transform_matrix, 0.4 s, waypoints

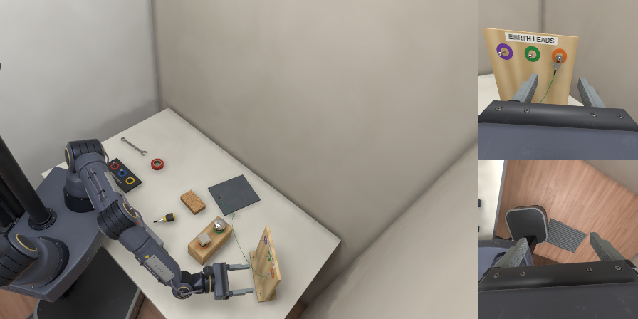R 303 -416 1194, 0 0 -100, 0 -100 0, 110. L 738 -26 964, 94 33 1, 33 -94 0, 70. Base. Camera 642 -442 2021, -3 67 -75, 97 20 14
right matrix: 1.000 0.000 -0.002 0.303 0.000 -1.000 0.001 -0.416 -0.002 -0.001 -1.000 1.194; gripper: 0.110
left matrix: -0.008 0.334 0.943 0.738 -0.004 -0.943 0.334 -0.026 1.000 -0.001 0.009 0.964; gripper: 0.070
base: 0.000 0.000 0.000

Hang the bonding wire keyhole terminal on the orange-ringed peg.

right matrix: 1.000 0.000 -0.001 0.303 0.000 -1.000 0.000 -0.416 -0.001 0.000 -1.000 1.194
left matrix: -0.007 0.338 0.941 0.711 -0.004 -0.941 0.338 -0.036 1.000 -0.001 0.008 0.977
